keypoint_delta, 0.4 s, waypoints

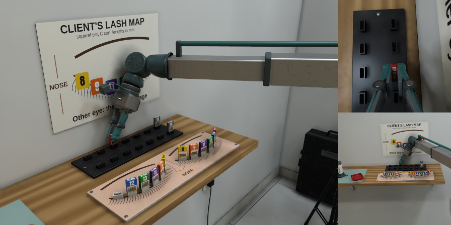R -175 414 855, -35 86 -38, -73 0 68, 8. Camera 461, 0 37 93, 100 1 0

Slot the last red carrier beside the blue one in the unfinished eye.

R517460443478501519495501512
